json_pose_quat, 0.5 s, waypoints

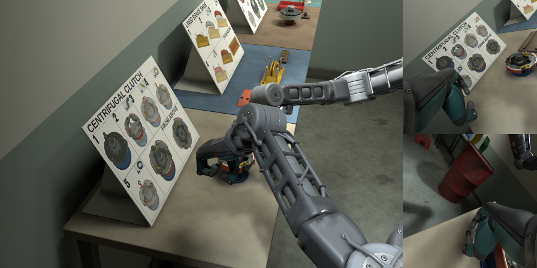R 454 -33 3, 16 11 -98, -55 84 1, 9, tips 18 30 106, 18 65 108, 6 43 74, -10 40 66. L 521 226 160, 0 1 -100, -95 30 0, 7, tips 17 -31 107, 18 -63 108, 6 -43 74, -10 -40 66. Base. Camera 290 990 802, 28 -79 -55, -94 -34 1
{"right": {"position": [0.454, -0.033, 0.003], "rotation": [0.092, -0.283, 0.954, 0.031], "gripper": 0.009, "thumb": [0.018, 0.030, 0.106], "index": [0.018, 0.065, 0.108], "middle": [0.006, 0.043, 0.074], "ring": [-0.010, 0.040, 0.066]}, "left": {"position": [0.521, 0.226, 0.160], "rotation": [0.001, -0.592, 0.806, 0.003], "gripper": 0.007, "thumb": [0.017, -0.031, 0.107], "index": [0.018, -0.063, 0.108], "middle": [0.006, -0.043, 0.074], "ring": [-0.010, -0.040, 0.066]}, "base": [0.000, 0.000, 0.000]}

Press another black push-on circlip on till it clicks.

{"right": {"position": [0.454, -0.033, -0.003], "gripper": 0.002, "thumb": [0.018, 0.035, 0.106], "index": [0.018, 0.060, 0.108], "middle": [0.007, 0.043, 0.075]}, "left": {"index": [0.018, -0.064, 0.107], "middle": [0.006, -0.044, 0.074], "ring": [-0.010, -0.040, 0.065]}}
